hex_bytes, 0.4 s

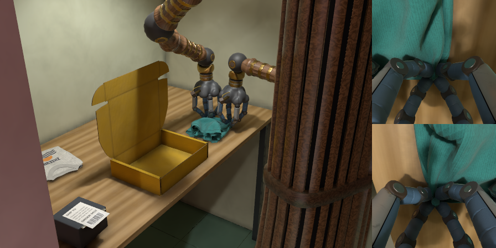R 195 801 1682, -6 100 4, -18 -5 98, 10, tips 0 -14 174, 15 0 174, 0 16 174, -10 -1 172. L 96 802 1749, 6 100 -4, -98 5 -18, 10, tips 0 15 175, 13 -1 173, 1 -14 174, -12 0 173. Base. Camera 829, 0 43 90, 100 1 0

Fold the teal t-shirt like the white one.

8337CF6E47FE8067F3FFF80080080080080080080080080080080080084682E6E47ED7EE7E4FFF800800800800800800800800800800800800800800800
